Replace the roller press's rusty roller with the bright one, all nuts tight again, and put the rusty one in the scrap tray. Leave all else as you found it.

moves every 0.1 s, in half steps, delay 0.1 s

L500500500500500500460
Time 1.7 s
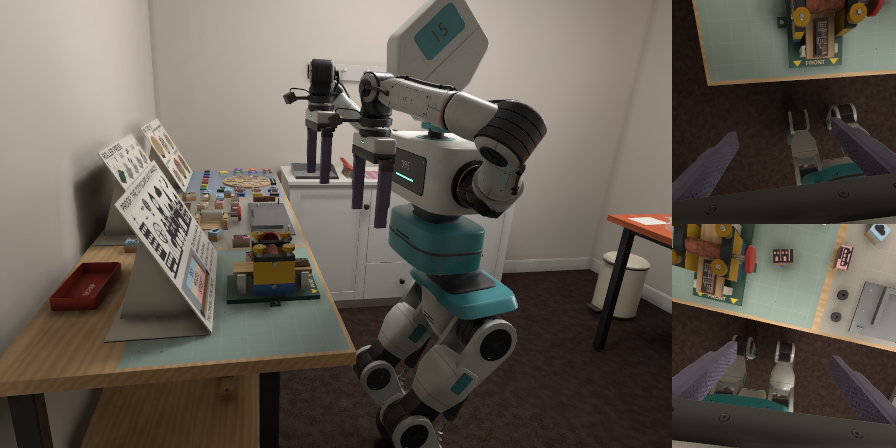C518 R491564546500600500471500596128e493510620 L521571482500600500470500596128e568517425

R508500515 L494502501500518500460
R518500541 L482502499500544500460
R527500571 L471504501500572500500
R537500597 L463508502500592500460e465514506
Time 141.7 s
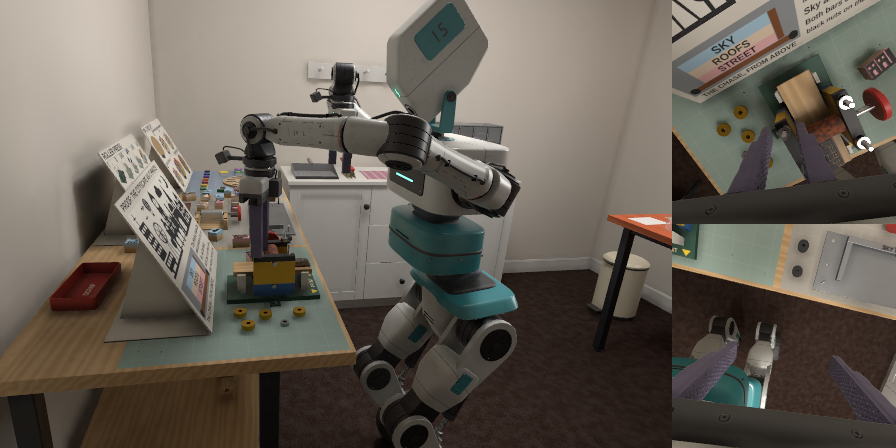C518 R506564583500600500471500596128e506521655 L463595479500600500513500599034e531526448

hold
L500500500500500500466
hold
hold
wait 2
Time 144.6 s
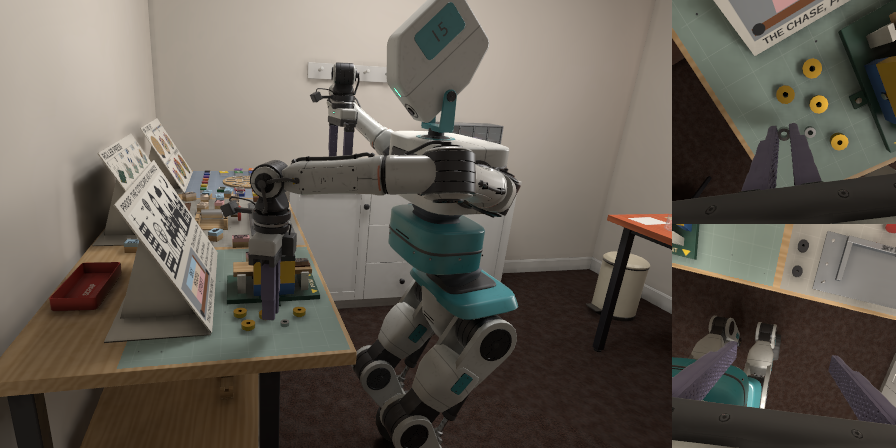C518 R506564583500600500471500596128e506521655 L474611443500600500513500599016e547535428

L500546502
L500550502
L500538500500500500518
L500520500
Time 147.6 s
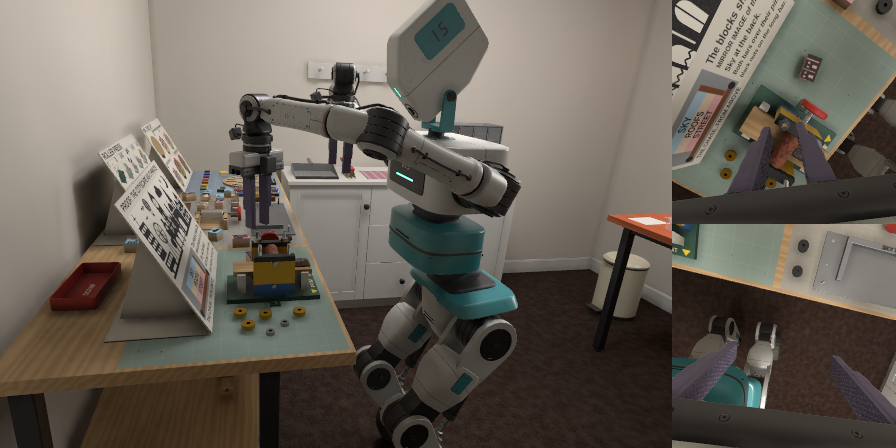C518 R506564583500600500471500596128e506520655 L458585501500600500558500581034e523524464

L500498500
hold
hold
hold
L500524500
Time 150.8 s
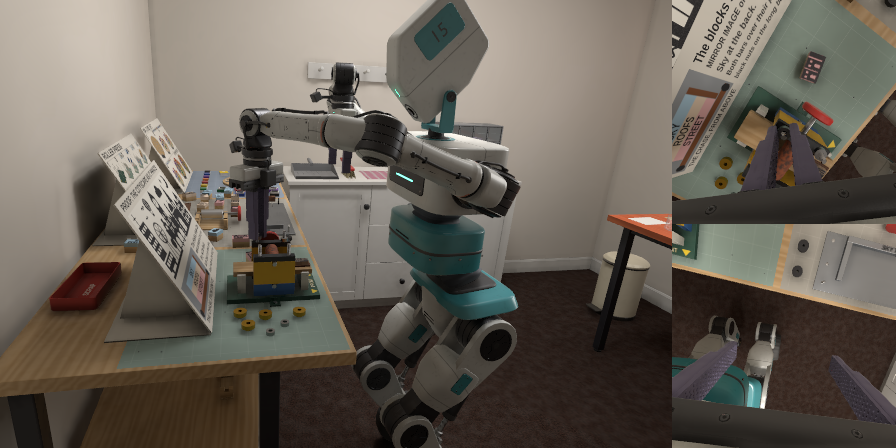C518 R506564583500600500471500596128e506521654 L458591501500600500559500581017e523526463

L508456526
L516468551
L526488577e498480534
L530512592e494488539
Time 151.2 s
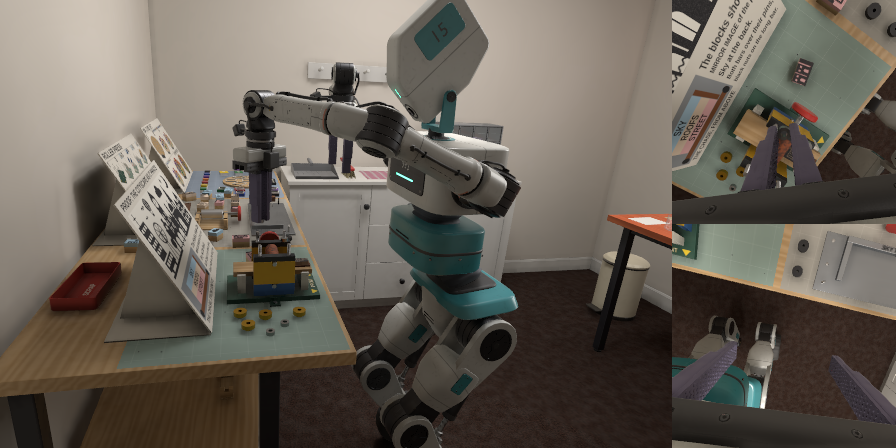C518 R506564583500600500471500596128e506521654 L460583509500600500559500581017e523521469

L525546581e489506529
L519578560
L512598536
L508600524
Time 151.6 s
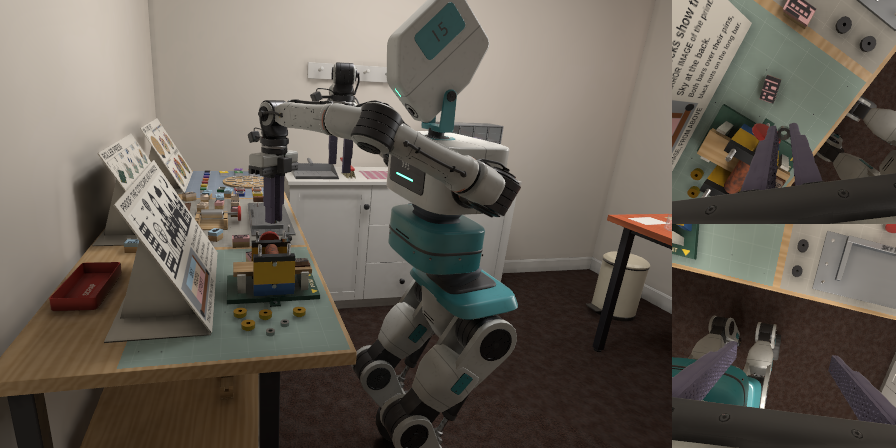C518 R506564583500600500471500596128e506521655 L466595525500600500559500581017e520526473

L506582515e488530502
L503558509
L501530504
hold
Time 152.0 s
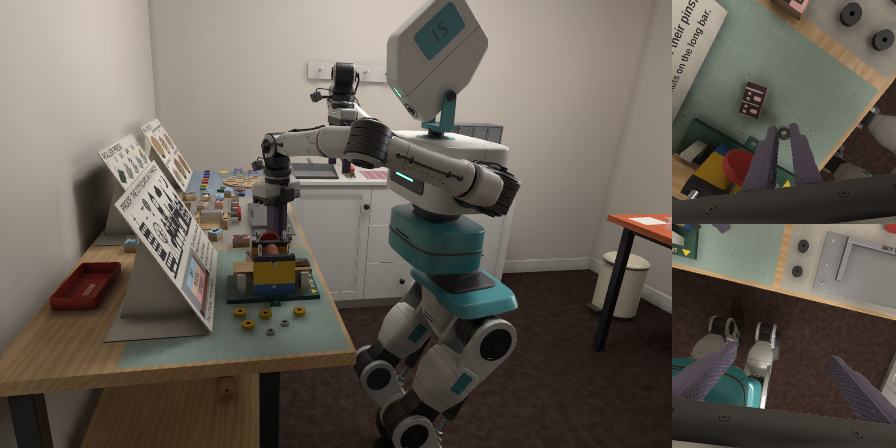C518 R506564583500600500471500596128e506520655 L467611528500600500559500581017e517531474

hold
L500498500
hold
hold
L500524500
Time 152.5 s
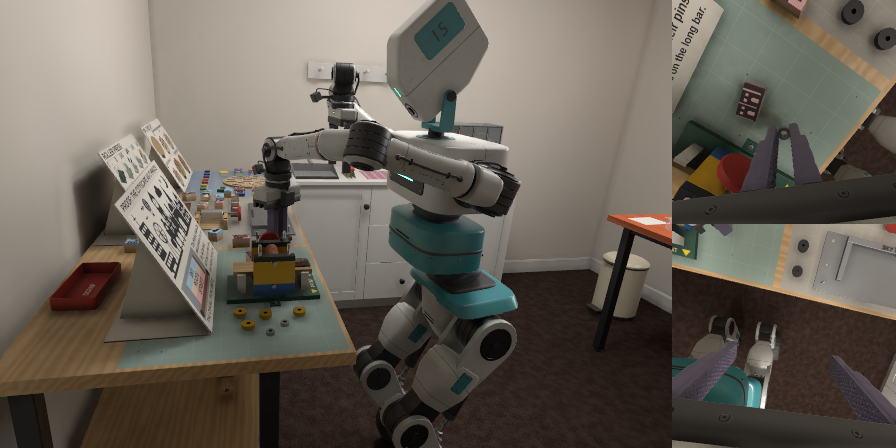C518 R506564583500600500471500596128e506520655 L467611528500600500559500581017e517531474

L500546500
L500550500
L498538500500500500517
L500520500
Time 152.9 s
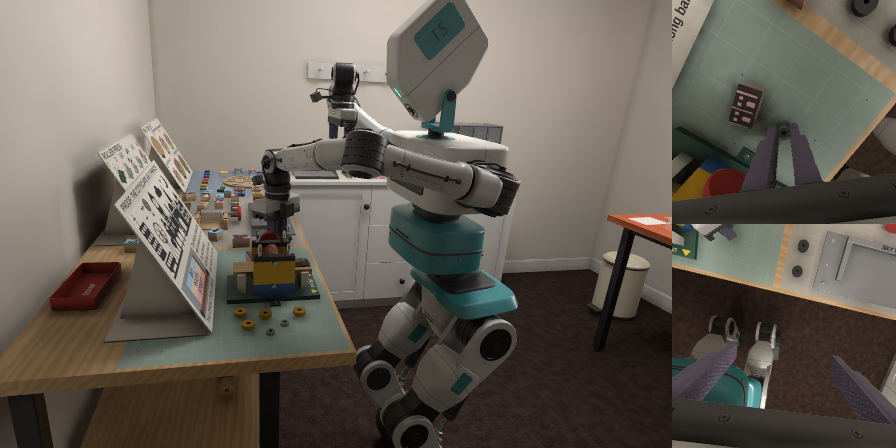C518 R506564583500600500471500596128e506520655 L466621528500600500559500581017e516537474

hold
L500500500
hold
hold
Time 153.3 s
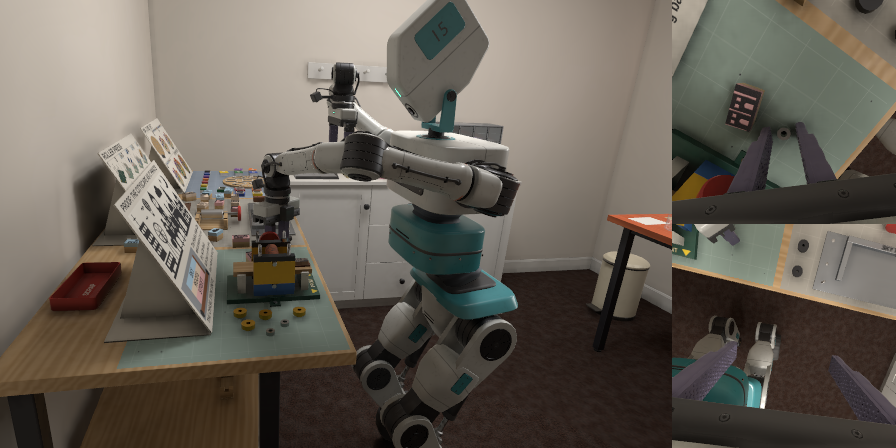C518 R506564583500600500471500596128e506520655 L466621528500600500559500581034e516537474

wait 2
L500470500
L500436500e512462500
L500404500e515448505
L500388498e518450503
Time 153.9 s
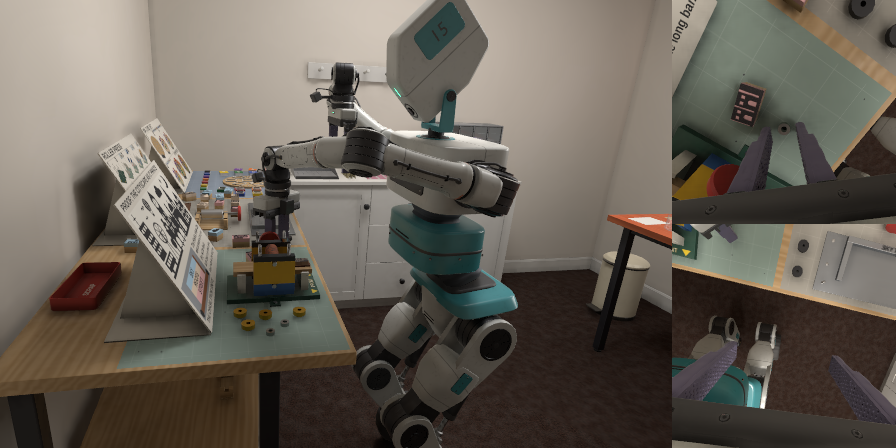C518 R506564583500600500471500596128e506521655 L466615528500600500559500581034e517533474

L505386483e522450491
L512396463e528452476
L521428431e533464445
L530464406e540478419
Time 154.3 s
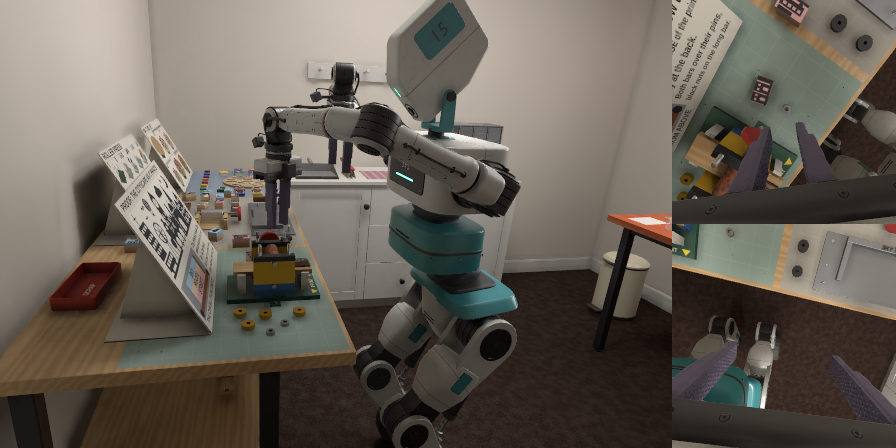C518 R506564583500600500471500596128e506521655 L468590524500600500559500581034e522522471

L527486411
L521494434
L512500465498500500500
hold
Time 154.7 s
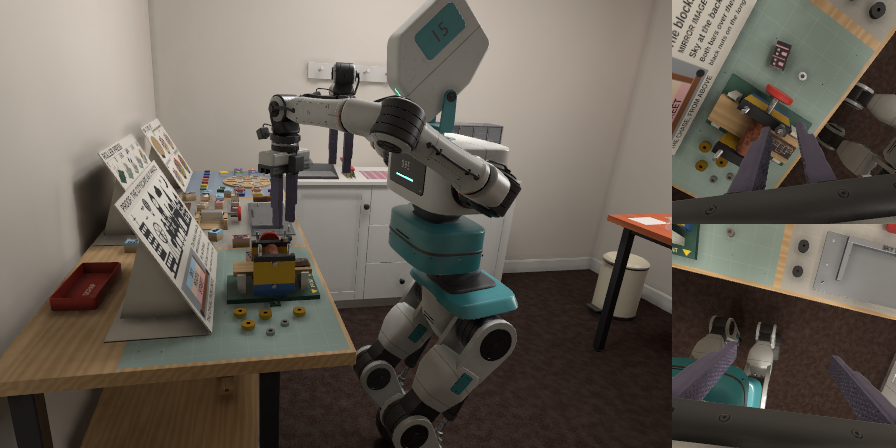C518 R506564583500600500471500596128e506521655 L474585505500600500559500581034e530519455

hold
hold
L500522500
L498544500
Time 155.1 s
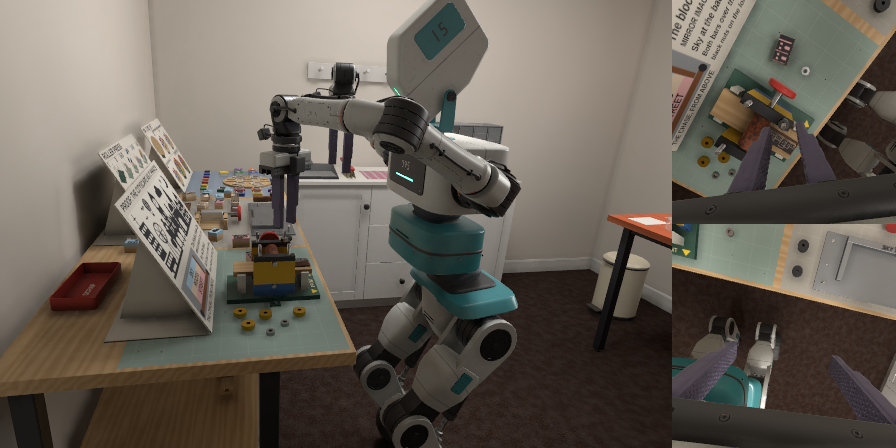C518 R506564583500600500471500596128e506521655 L474585505500600500559500581034e530519455

L498546500
L500534500
L500518500
L500506500
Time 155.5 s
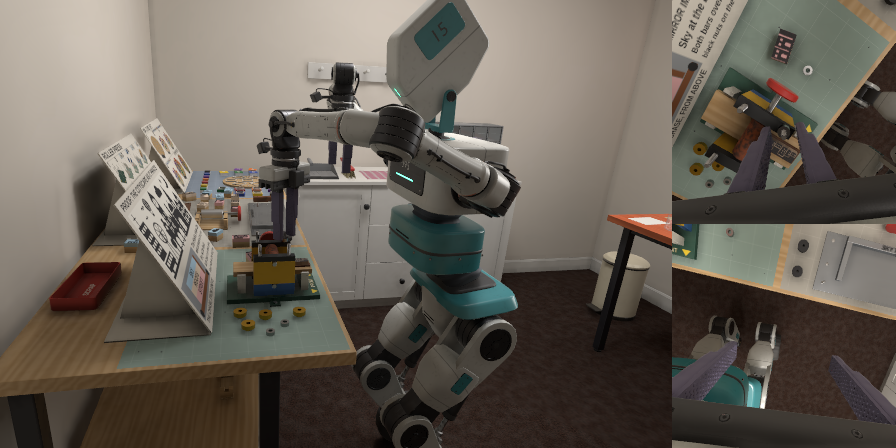C518 R506564583500600500471500596128e506521655 L474594504500600500559500581034e529523454

hold
L500500500500500500466
hold
hold
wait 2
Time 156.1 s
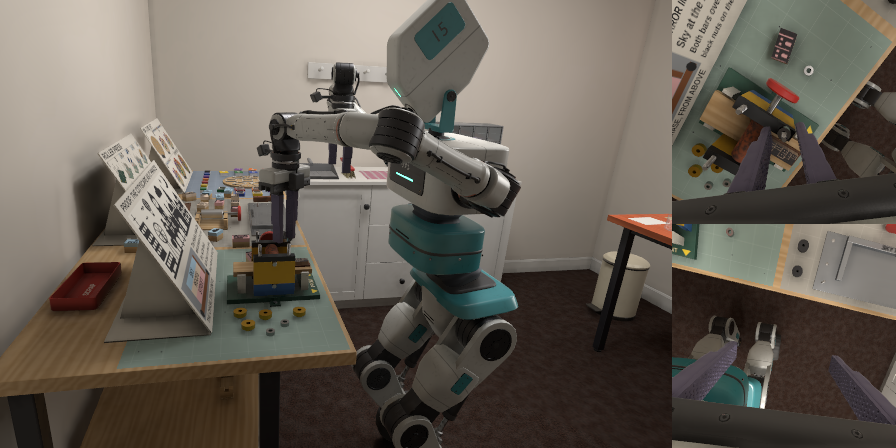C518 R506564583500600500471500596128e506521655 L474595504500600500559500581025e529523454

hold
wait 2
L500486500e506488503
L500472500
L500458500
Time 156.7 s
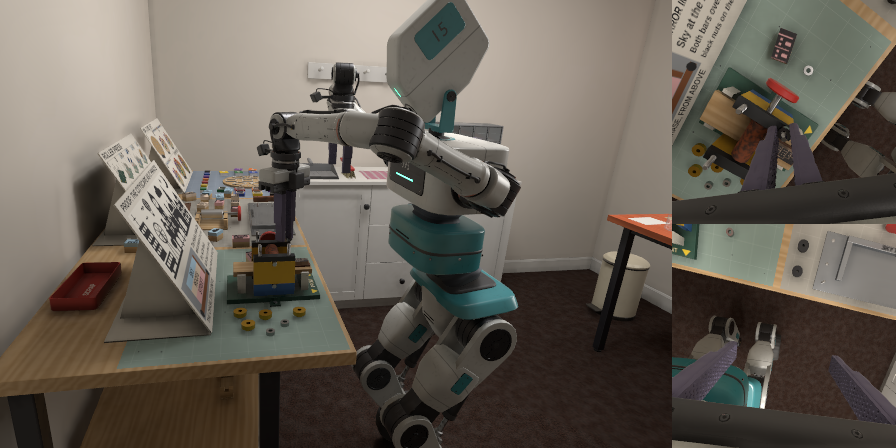C518 R506564583500600500471500596128e506521655 L474594504500600500559500581017e529522454

L503454494
L515462470
L530476442e538488454
L542488416e554494432
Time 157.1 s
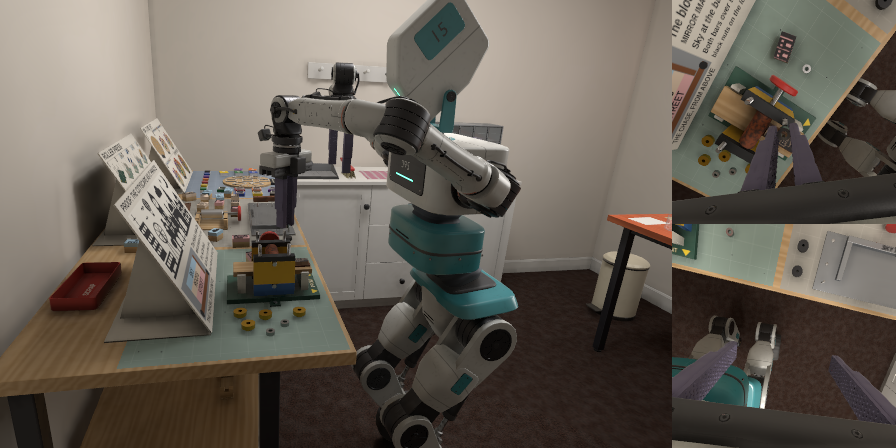C518 R506564583500600500471500596128e506521655 L476584500500600500559500581017e534518449

L551498399e565504422
L554506393e572514421
L551514397e570520428
L547542410e561532439
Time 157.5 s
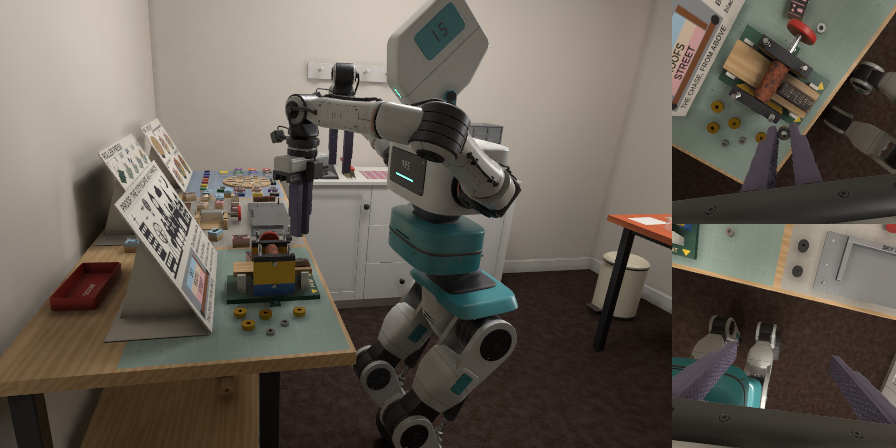C518 R506564583500600500471500596128e506521655 L485584481499600500559500581017e546520436

L539572425e551542448
L530592438e539544458
L527596448
L521580459
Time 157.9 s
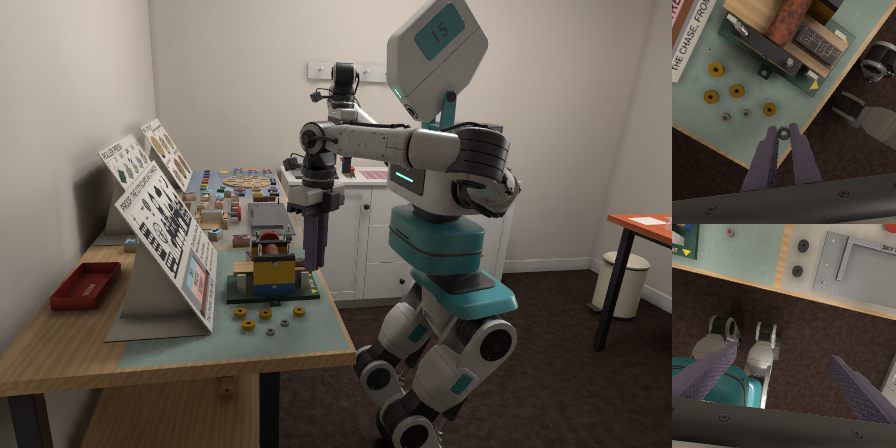C518 R506564583500600500471500596128e506521655 L494598464500600500559500581017e558528424

L515558472
L508530485
hold
hold
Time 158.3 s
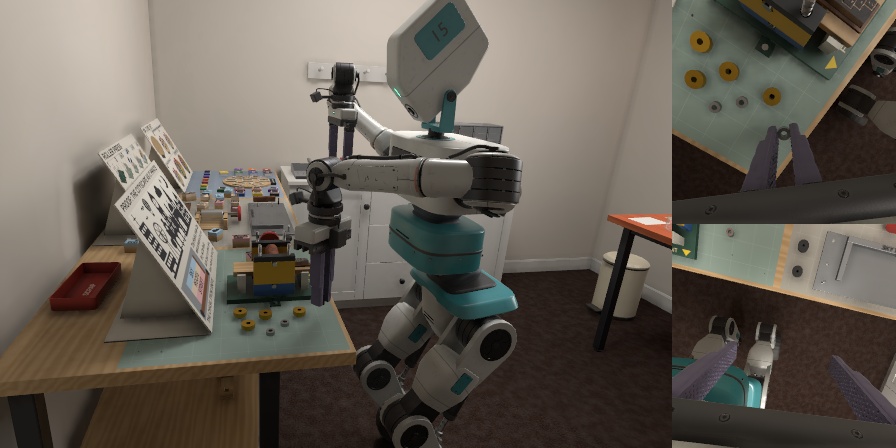C518 R506564583500600500471500596128e506521655 L498611457500600500559500581017e562535420

hold
hold
L498524500
L498548502
L500550502
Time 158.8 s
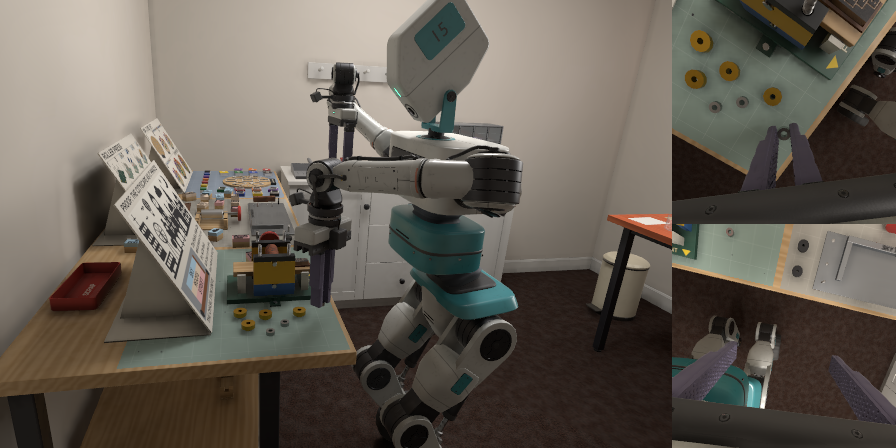C518 R506564583500600500471500596128e506521655 L498613457500600500559500581017e562536419

L500538500500500500517e496508499
L500520500
hold
hold
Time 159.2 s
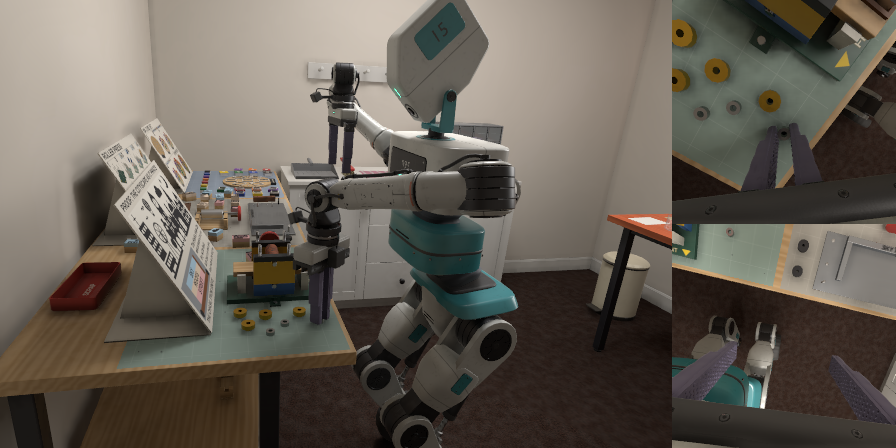C518 R506564583500600500471500596128e506521655 L498621457500600500559500581017e560538420

hold
hold
hold
hold
L500472500500512500500
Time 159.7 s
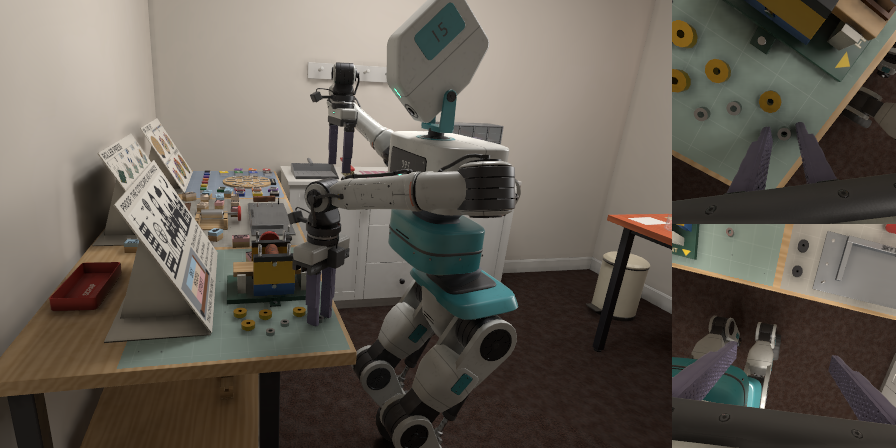C518 R506564583500600500471500596128e506521655 L498621457500600500559500581034e560538419

L500438502500526500540
L495410505500534500540
L488394510500536500540e498460514
L481386515500536500540e489454520
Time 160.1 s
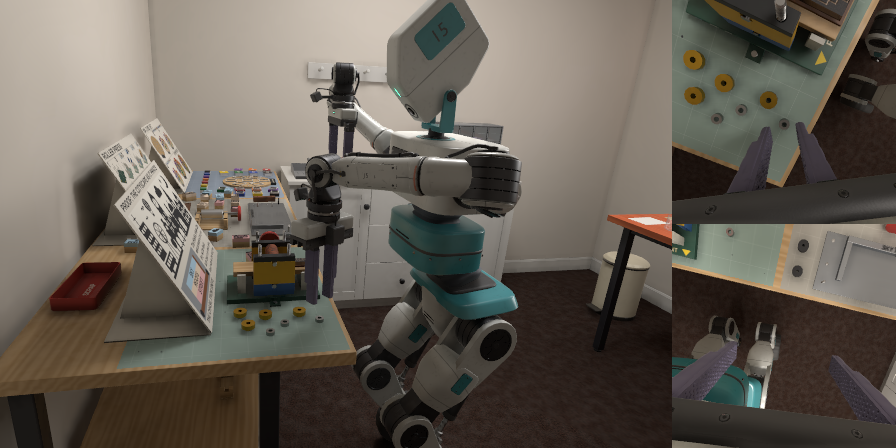C518 R506564583500600500471500596128e506521655 L497606458500600500573500568034e562535420

L476390520500534500540e477456527
L455418539500536500540e451462541
L431452560500538498532e426472557
L417480572498536498500
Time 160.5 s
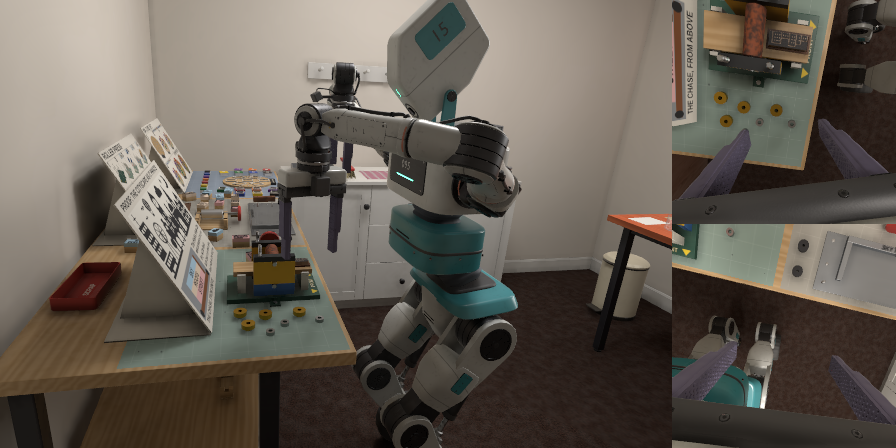C518 R506564583500600500471500596128e506521654 L487585467500600500591500542106e551524430

L417496574500532500500
L431504560500526502500
L451510541500518502500
L474508522
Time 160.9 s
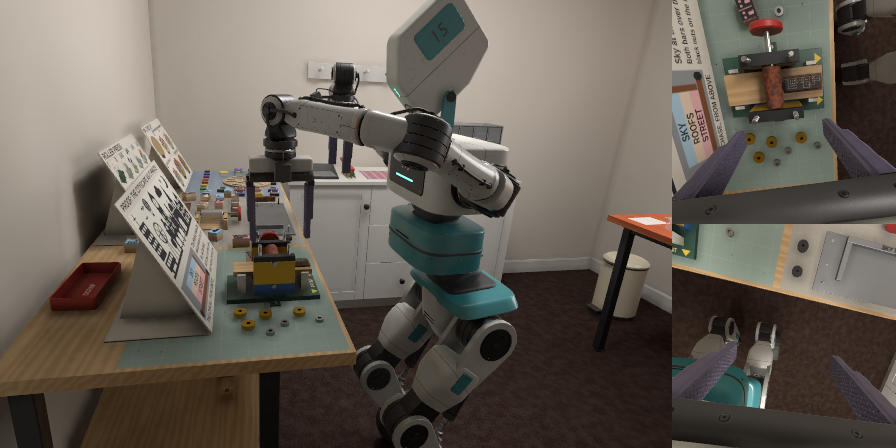C518 R506564583500600500471500596128e506521654 L473584479501600500597499524106e538524441

L491502507500502502500
hold
L500500498
hold
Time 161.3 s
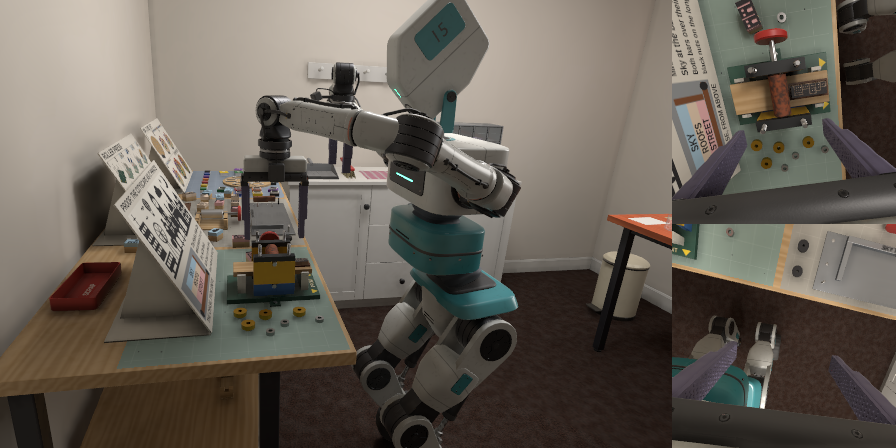C518 R506564583500600500471500596128e506521654 L471585481501600500598500521106e535525444

hold
hold
L500520500e503502496
L500538500e501510492
L500546500e500516490
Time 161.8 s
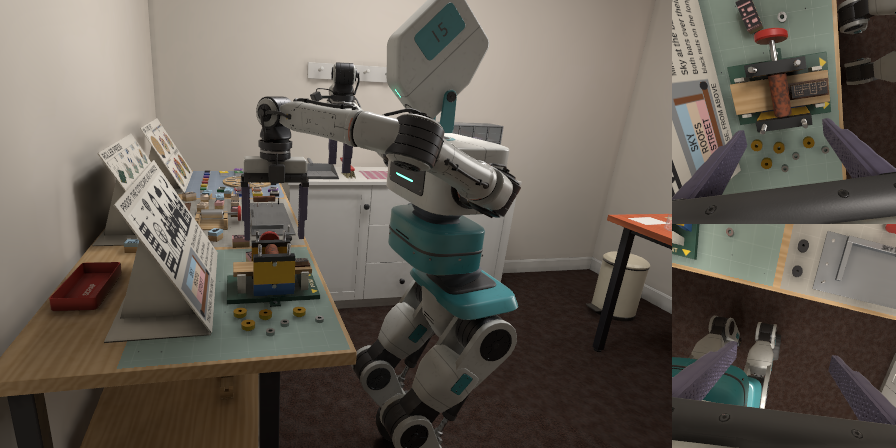C518 R506564583500600500471500596128e506521655 L471588481500600499598500522106e535526443

L500546500e497518491
L500536500e499514494
L500526500
L500512500
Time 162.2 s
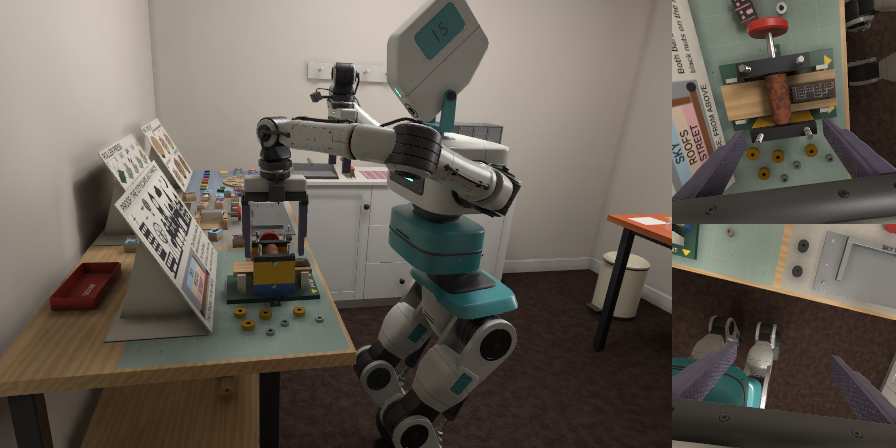C518 R506564583500600500471500596128e506520655 L471596481500600500598500522106e535528442

hold
hold
L500500500502500500460
L500500500500500500460
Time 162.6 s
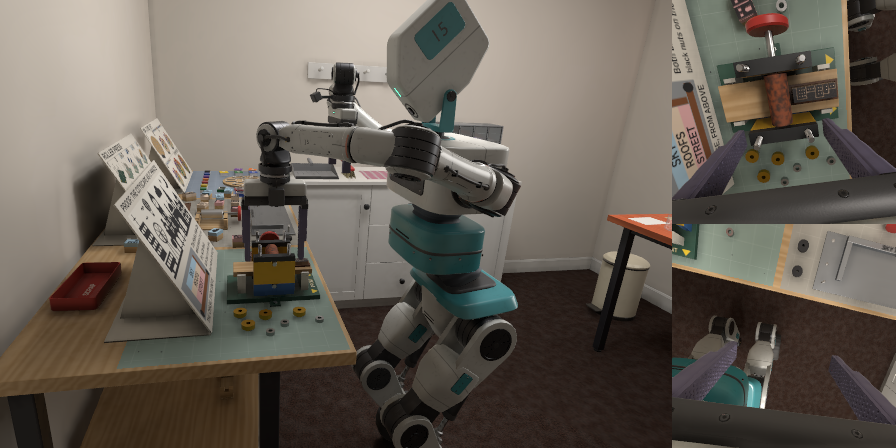C518 R506564583500600500471500596128e506520655 L471598481500600500598500522106e534529441

L500502500500500500460
hold
L500500500500500500490
L500500500500500500490
L500500500500500500490
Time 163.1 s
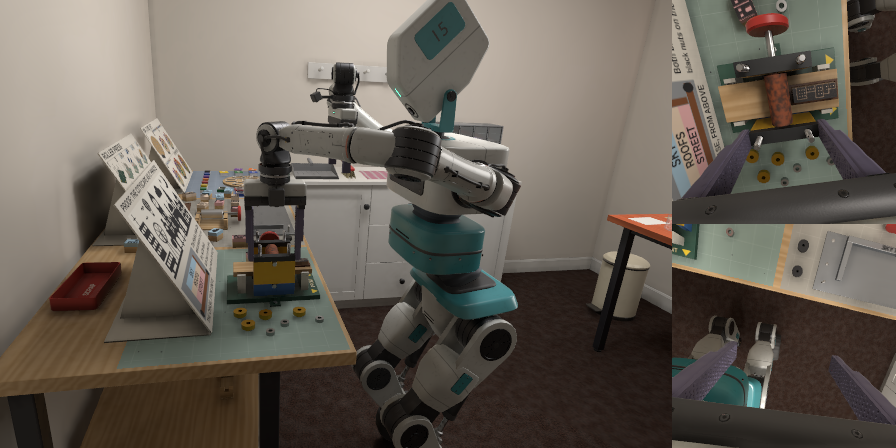C518 R506564583500600500471500596128e506520655 L471598481500600500598500522091e534529441

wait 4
L500482500
L500462500
L500444502
L500436498
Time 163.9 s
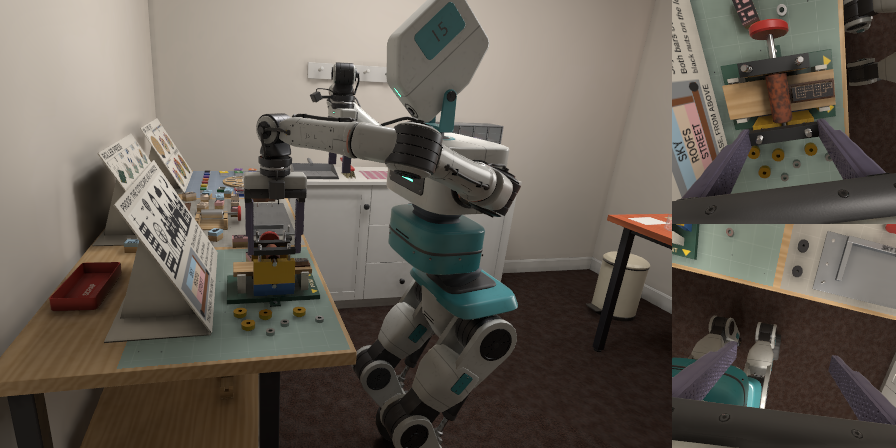C518 R506564583500600500471500596128e506520655 L471590481500600500598500522091e535527442

L503432484e511470508
L505436466e518472499
L512460437e528488478
L516486411e535504461
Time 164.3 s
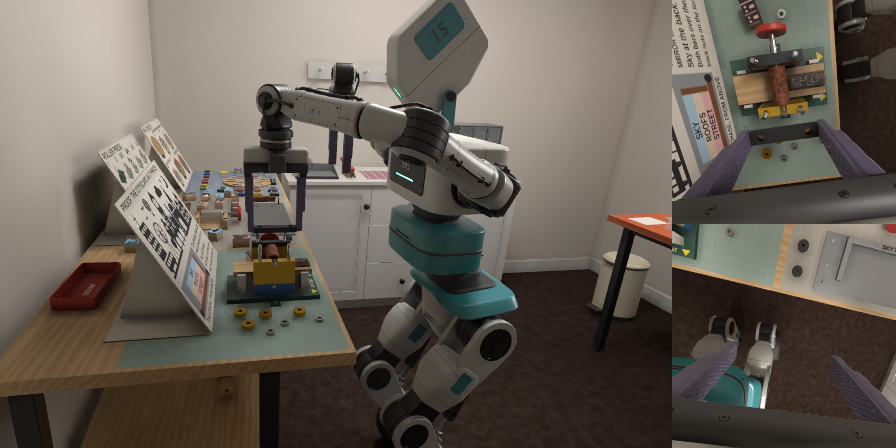C518 R506564583500600500471500596128e506521655 L472578473500600500598500521091e539522441

L516500399e540512456
L518508404e537514459
L516530413e533522461
L514556425e528530464
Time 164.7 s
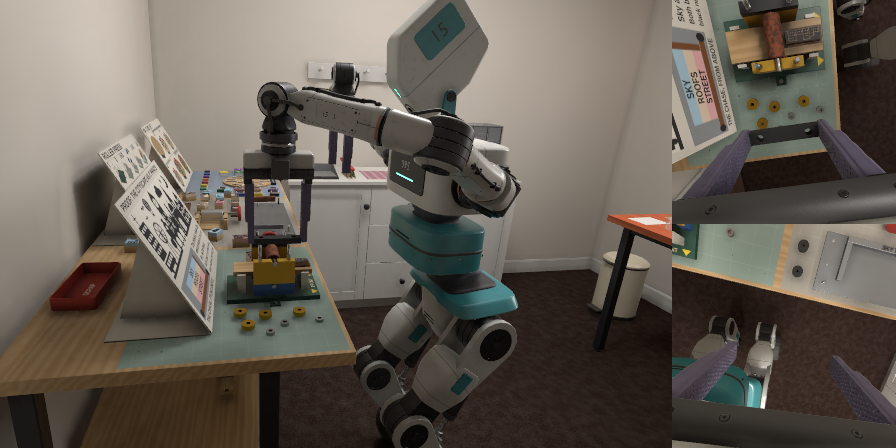C518 R506564583500600500471500596128e506521655 L476580452500600500598500522091e547525432

L509576443e524538467
L507588457e517538472
L506592462
L505588466
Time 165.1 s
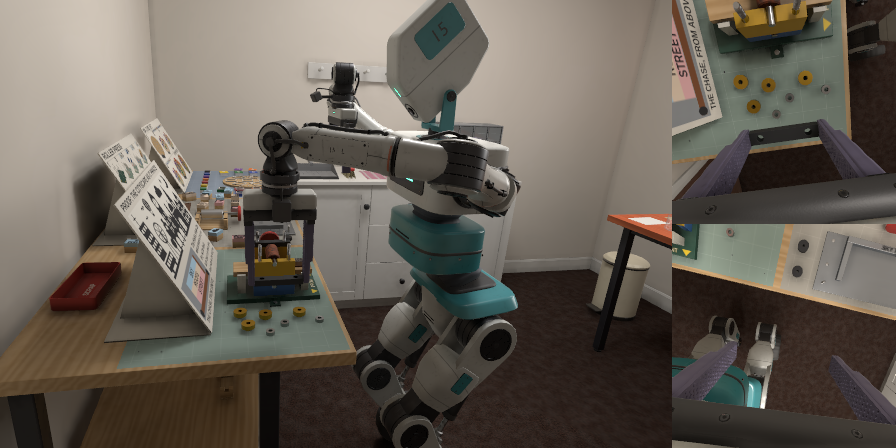C518 R506564583500600500471500596128e506520655 L478599442501600500598499521091e551534425

L505574470
L504554478
L502528490
hold
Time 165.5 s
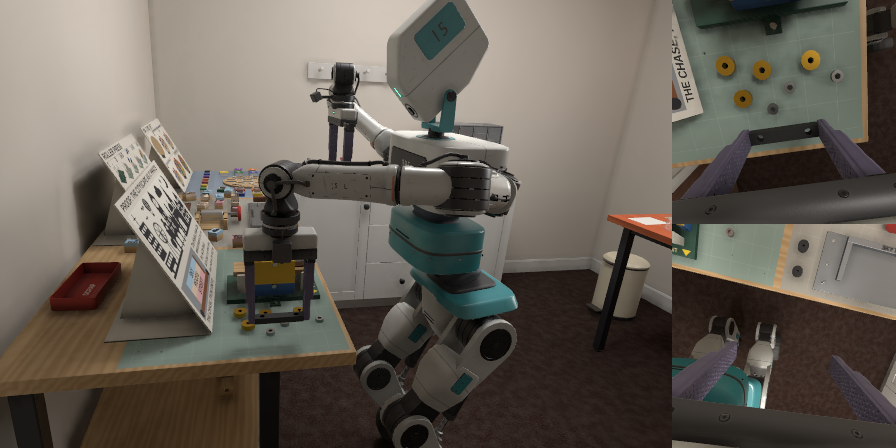C518 R506564583500600500471500596128e506520655 L479611437501600500598499522091e552539423

L500498500
hold
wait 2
L500524500
L500546500e498510500
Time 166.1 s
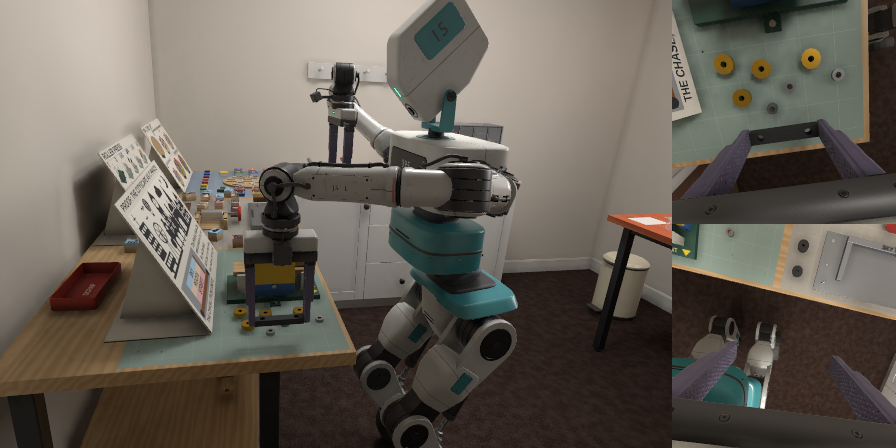C518 R506564583500600500471500596128e506520655 L479611437500600500598500522091e553540423

L500550500
L498536500500500502515
L500520500
L500506500500500500500
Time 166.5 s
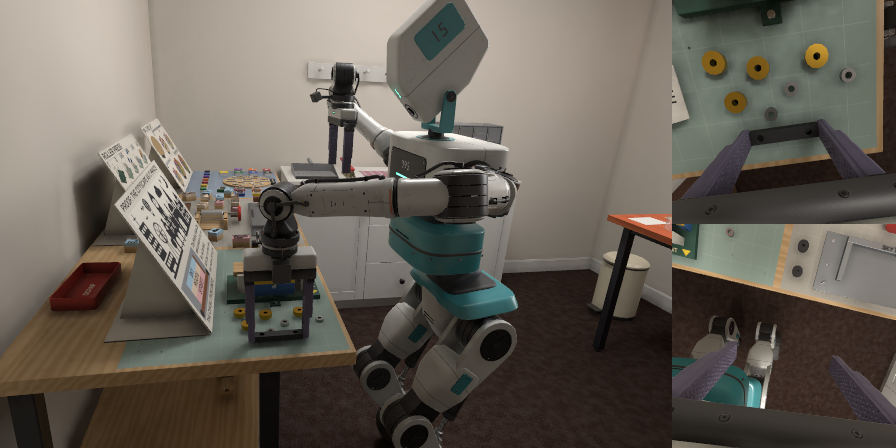C518 R506564583500600500471500596128e506521654 L479621437500600500598500522091e552543423

hold
hold
hold
hold
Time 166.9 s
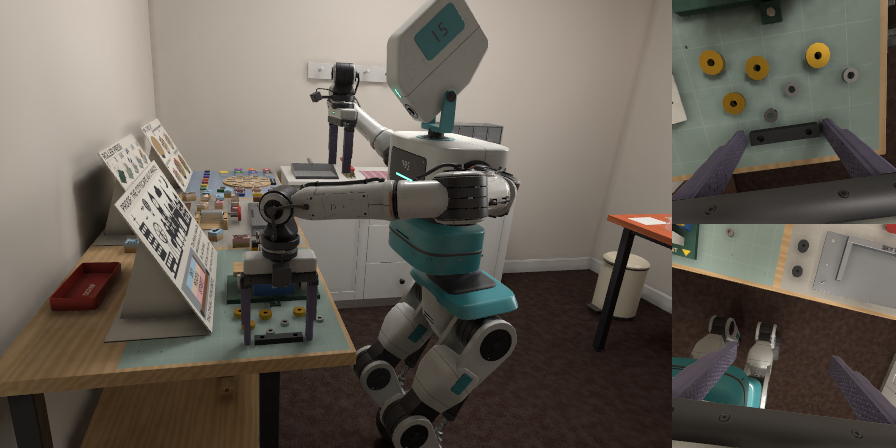C518 R506564583500600500471500596128e506521654 L479621437500600500598500522106e552543423

hold
L500472500
L499442504
L496418524
L493406545e487458518
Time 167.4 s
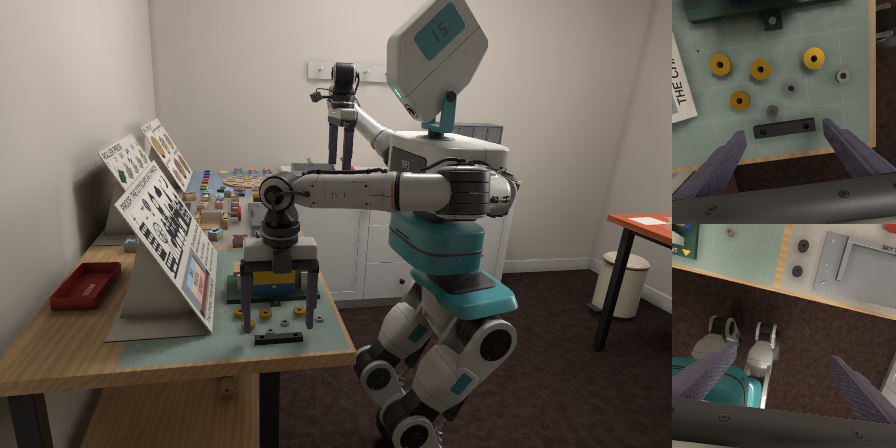C518 R506564583500600500471500596128e506521654 L479613438500600500598500522106e552541423

L488402559e479452527
L487406565e474454532
L486418575e472460536
L484430585e467464541
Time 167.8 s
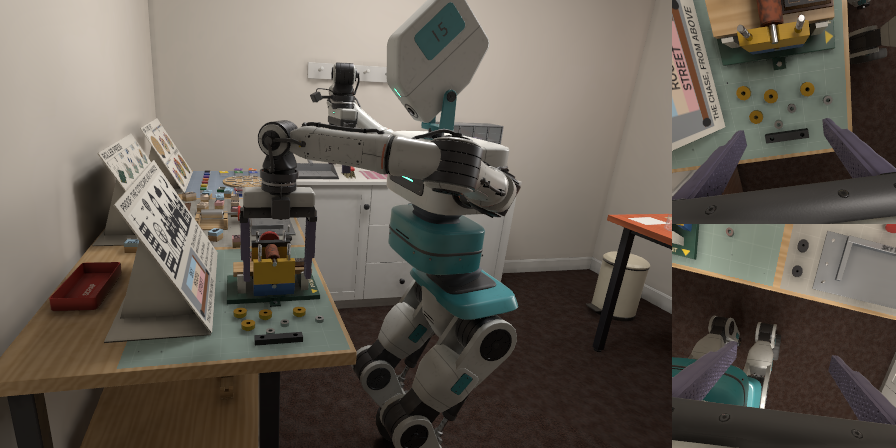C518 R506564583500600500471500596128e506521655 L476592451500600500598500522106e549531428

L482458598e460472546
L478484608e455480551
L478498612e452486557
L478500612e454490561
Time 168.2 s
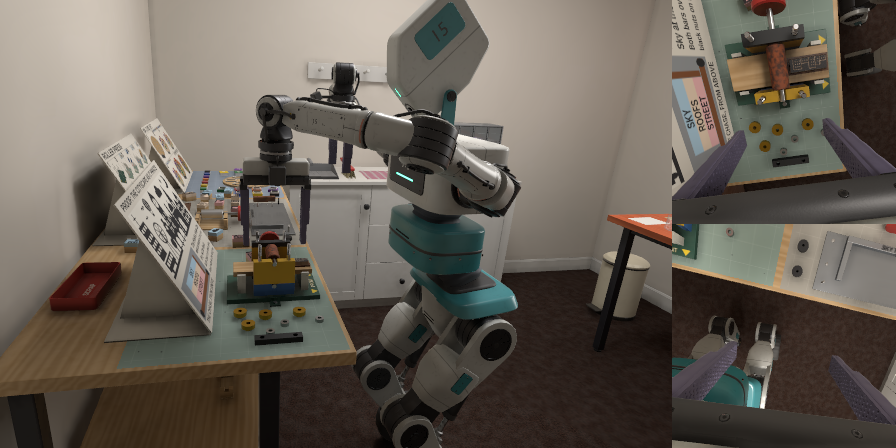C518 R506564583500600500471500596128e506520655 L472584473500600500598500522106e540525438

L480500612e453494565
L480500608e457496566
L484504589e466498557
L488508561
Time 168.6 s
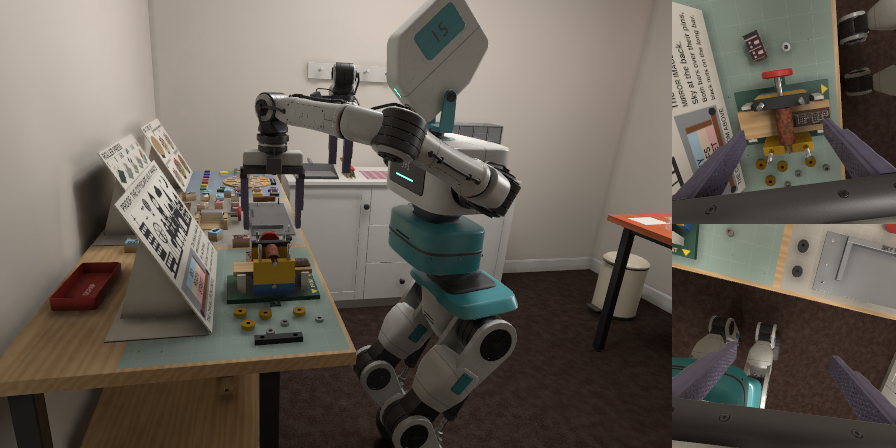C518 R506564583500600500471500596128e506521654 L467584497500600499598500522106e529523453

L493506531
hold
hold
hold
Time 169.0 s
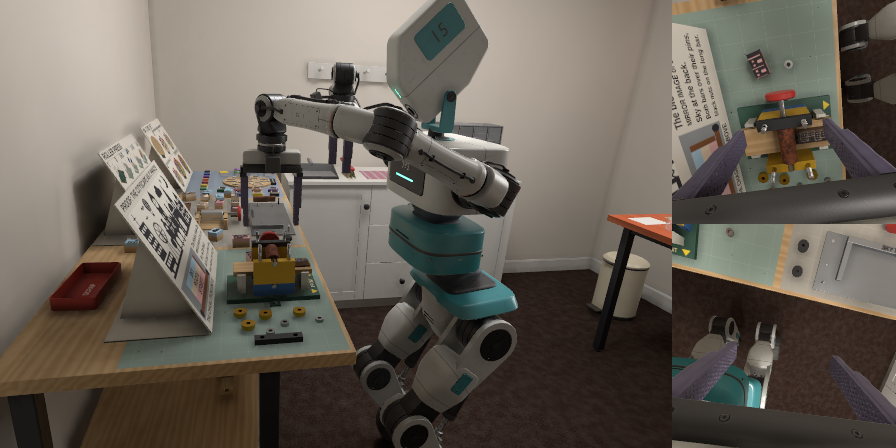C518 R506564583500600500471500596128e506521654 L466585503500600500598500522106e526523459

hold
L500518500
L500538498
L500546498
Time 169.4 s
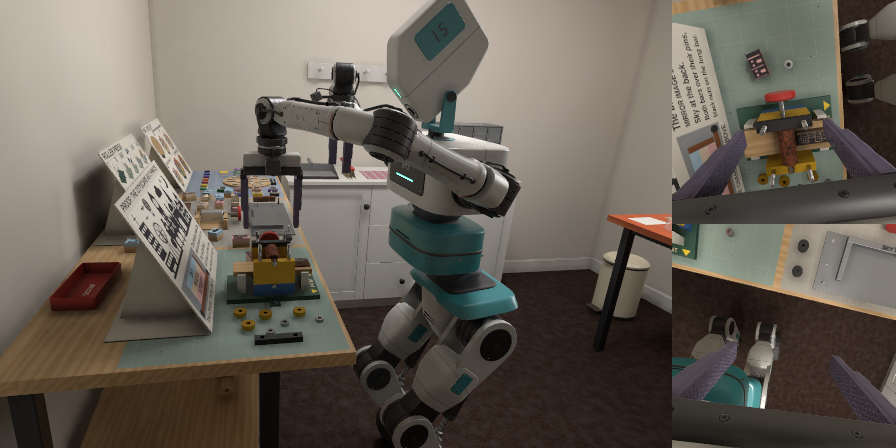C518 R506564583500600500471500596128e506521654 L466588503500600500598500522106e526524458

L500544498
L500536500
L500526500e498506498
L500514500
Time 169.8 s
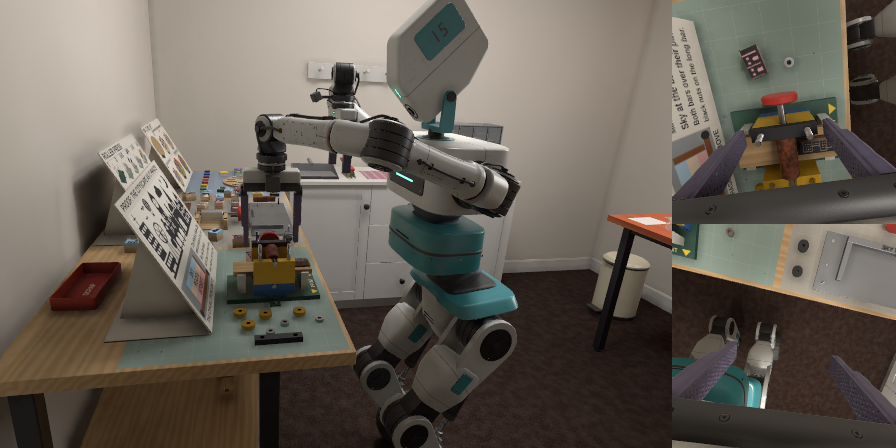C518 R506564583500600500471500596128e506521655 L466596503500600500598500522106e525528456

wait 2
L500500500500500500460
L500500500500500500460
L500502500500500500460
hold
L500500500
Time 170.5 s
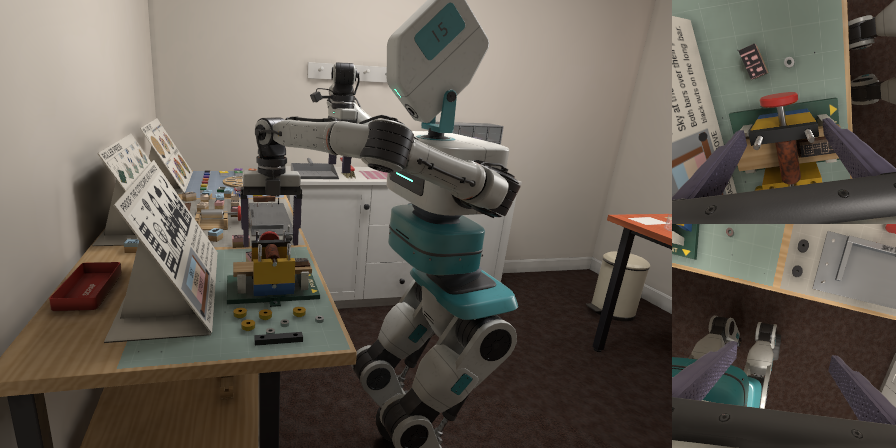C518 R506564583500600500471500596128e506521655 L466598503500600500598500522096e525528456

L500500500500500500490
L500500500500500500490
L500500500500500500490
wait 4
L500480500
L500460500
L500446502
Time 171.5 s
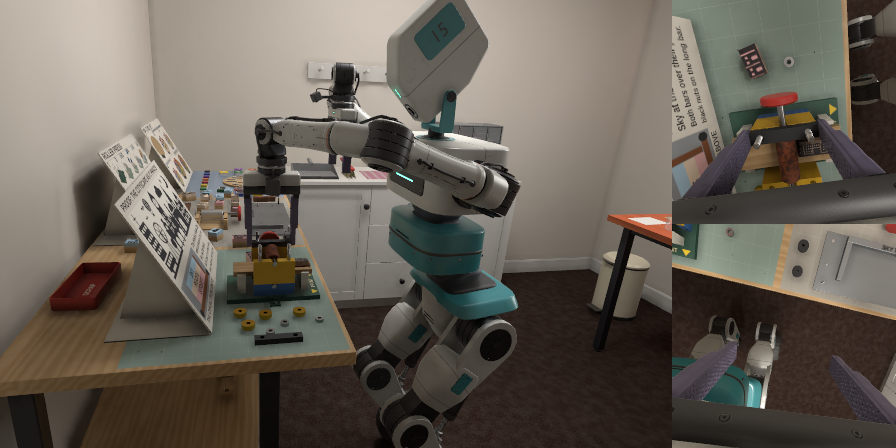C518 R506564583500600500471500596128e506521655 L466596503500600500598500522091e525528456

L500440502
L496434513e504468527
L491436529
L483458556
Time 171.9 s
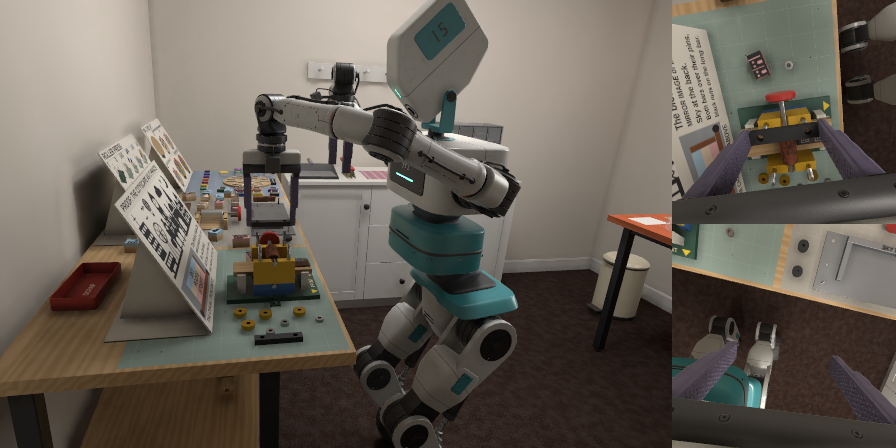C518 R506564583500600500471500596128e506521654 L465583504500600500598500522091e526523460

L477486579
L473502589
L473510589e477512590
L478534573e482520572
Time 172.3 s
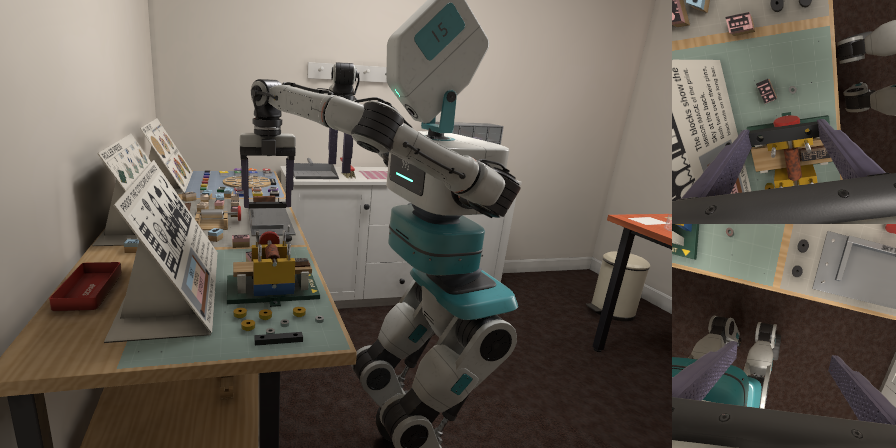C518 R506564583500600500471500596128e506521654 L461578519501600500598499522091e521522476

L483560556e484530546
L485578540e484538524
L489588531e486540512
L492590525
